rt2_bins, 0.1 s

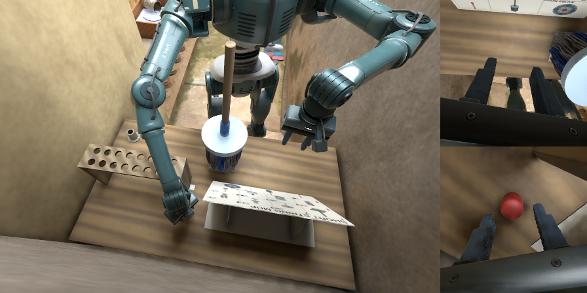R 551 -362 49, -1 0 -100, -57 82 1, 48. L 490 -5 348, 0 0 -100, -51 -86 0, 43. Base. Camera 726 -278 841, -47 11 -87, 21 98 2

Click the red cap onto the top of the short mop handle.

0 127 127 124 128 128 128 143 128 128 128 128 128 128 156 128 128 128
